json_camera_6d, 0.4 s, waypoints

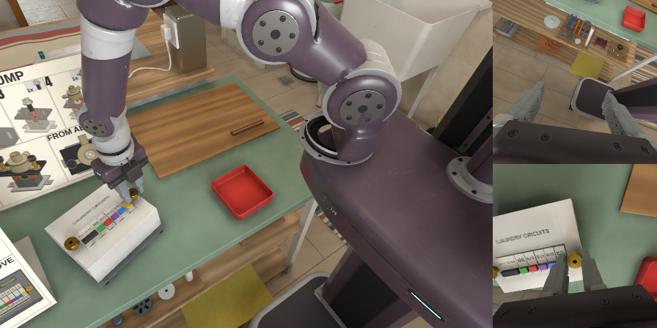R -259 61 702, -6 66 75, 61 -57 55, 24. L 172 369 300, -47 14 87, 69 -56 46, 94. Base. Camera 1489, 5 -66 -75
{"right": {"position": [-0.259, 0.061, 0.702], "rotation": [-0.791, -0.490, 0.366, 0.609, -0.574, 0.547], "gripper": 0.024}, "left": {"position": [0.172, 0.369, 0.300], "rotation": [-0.552, -0.817, -0.167, 0.687, -0.559, 0.465], "gripper": 0.094}, "base": [0.000, 0.000, 0.000]}

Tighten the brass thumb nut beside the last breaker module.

{"right": {"position": [-0.258, 0.062, 0.704], "rotation": [-0.660, -0.591, 0.463, 0.749, -0.472, 0.465], "gripper": 0.000}, "left": {"position": [0.172, 0.369, 0.300], "rotation": [-0.551, -0.817, -0.167, 0.687, -0.558, 0.465], "gripper": 0.094}, "base": [0.000, 0.000, 0.000]}
